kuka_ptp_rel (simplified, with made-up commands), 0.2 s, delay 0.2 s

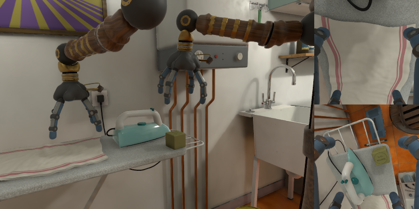R joints -86 6 38 100 -13 -96 -73, 452 137 1093, 21 0 -98, -45 89 -10, 176, tips 0 -98 179, 98 0 179, 0 98 179, -98 0 179. L joints 53 22 -34 67 12 -85 23, 599 542 987, 0 0 -100, -72 -70 0, 195, tips 0 110 179, 110 0 179, 0 -110 179, -110 0 179. Torso joints 770. Camera -236 591 1181, 88 -44 -15, -45 -89 -4

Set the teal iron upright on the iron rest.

R: PTP_REL {A1 4.47, A2 6.58, A3 -1.42, A4 -8.61, A5 -3.22, A6 3.13, A7 -6.36}
R: GRIP(150.5)
R: SET_thumb({thumb_x 0.0, thumb_y 4.7, thumb_z 0.1})
R: SET_index({index_x -6.8, index_y 0.0, index_z 0.0})
R: SET_middle({middle_x 0.0, middle_y -6.8, middle_z 0.0})
R: SET_ring({ring_x 6.8, ring_y 0.0, ring_z 0.0})
L: PTP_REL {A1 0.03, A2 -0.10, A3 -0.03, A4 0.22, A5 -0.08, A6 -0.10, A7 0.05}
